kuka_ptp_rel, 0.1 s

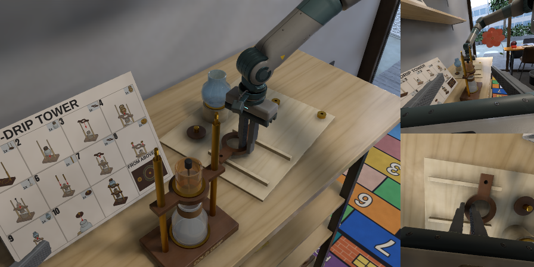R joints 86 35 -125 94 -98 53 -27, 589 -239 840, 0 0 -100, 100 -1 0, 15. L joints -2 67 -6 97 152 -69 87, 484 358 1112, 19 -98 -10, -98 -19 0, 128. Torso joints 837. Camera 189 480 1611, 46 -59 -67, -78 -62 1

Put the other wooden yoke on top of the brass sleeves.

R: PTP_REL {A1 1.51, A2 -0.59, A3 0.28, A4 1.11, A5 0.94, A6 1.08, A7 0.96}
R: GRIP(0.2)
L: PTP_REL {A1 0.04, A2 -0.07, A3 -0.07, A4 -0.10, A5 -0.05, A6 -0.06, A7 -0.06}
